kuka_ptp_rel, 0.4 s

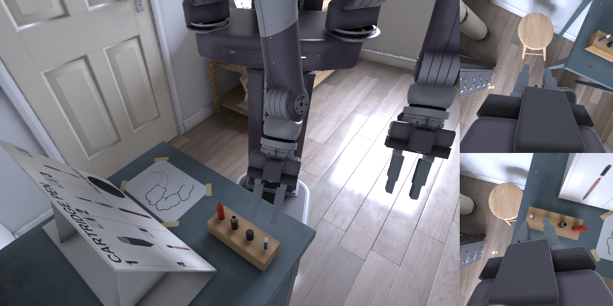R joints -40 49 28 83 74 -25 -40, 503 69 115, 58 -4 -81, 0 -100 6, 30. L joints 30 10 61 100 -47 -26 8, 416 313 162, 54 -5 -84, -16 -99 -4, 30. Torso joints 792. Base. Camera 832 119 584, -70 -25 -67, -29 96 -5

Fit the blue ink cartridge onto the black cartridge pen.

R: PTP_REL {A1 -1.29, A2 1.66, A3 -0.96, A4 -0.98, A5 3.63, A6 0.42, A7 1.37}
L: PTP_REL {A1 1.04, A2 4.63, A3 -2.40, A4 0.19, A5 -12.41, A6 -7.72, A7 0.64}
